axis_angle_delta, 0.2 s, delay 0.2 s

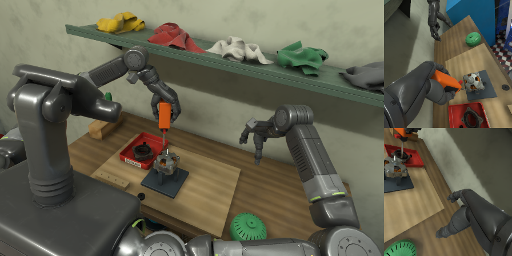R 498 -323 254, 0 0 -100, 82 57 0, 91, tips 15 -6 124, 23 100 126, 6 100 125, -10 41 66, -22 39 60. L 485 0 288, 0 4 -100, -26 96 3, 37, tips 14 -23 124, 21 -77 125, 4 -73 126, -13 -69 121, -28 -72 109. Base. Camera -126 -300 711, 79 24 -56, 36 -93 11

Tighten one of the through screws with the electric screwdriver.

right position: 0.0 0.0 0.0; rotation: -0.96 0.09 -0.27 0.1; gripper: 9.1; thumb: 0.0 0.0 0.0; index: 0.0 -0.1 0.0; middle: 0.0 0.0 0.0; ring: 0.0 0.0 0.0; little: 0.0 0.0 0.0
left position: -0.2 -0.4 -0.9; rotation: 0.21 -0.65 -0.73 0.7; gripper: 2.2; thumb: 0.2 -3.9 -1.6; index: -0.1 1.9 -0.4; middle: 0.1 1.6 -0.5; ring: 0.0 0.4 -0.1; little: 0.0 0.0 0.0
base: 0.0 0.0 0.0
